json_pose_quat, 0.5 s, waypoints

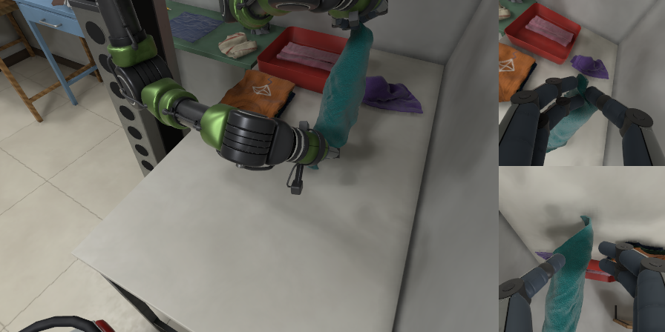R 535 -214 189, 3 65 -76, -96 -19 -20, 40, tips 0 -29 145, 12 28 146, -12 28 146. L 539 -35 410, 3 81 -59, 95 16 27, 3, tips 0 12 146, 12 -13 147, -12 -3 146. Base. Camera 604 -670 659, -28 59 -76, 90 43 0
{"right": {"position": [0.535, -0.214, 0.189], "rotation": [0.285, -0.745, 0.570, 0.199], "gripper": 0.040, "thumb": [0.000, -0.029, 0.145], "index": [0.012, 0.028, 0.146], "middle": [-0.012, 0.028, 0.146]}, "left": {"position": [0.539, -0.035, 0.410], "rotation": [0.253, -0.529, -0.718, -0.375], "gripper": 0.003, "thumb": [0.000, 0.012, 0.146], "index": [0.012, -0.013, 0.147], "middle": [-0.012, -0.003, 0.146]}, "base": [0.000, 0.000, 0.000]}

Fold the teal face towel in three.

{"right": {"position": [0.544, -0.201, 0.187], "rotation": [0.349, -0.733, 0.536, 0.233], "gripper": 0.039, "thumb": [0.000, -0.029, 0.146], "index": [0.012, 0.027, 0.147], "middle": [-0.012, 0.027, 0.146]}, "left": {"position": [0.547, -0.035, 0.417], "rotation": [0.375, -0.471, -0.690, -0.401], "gripper": 0.000, "thumb": [0.000, 0.001, 0.141], "index": [0.012, -0.002, 0.143], "middle": [-0.012, 0.005, 0.142]}}
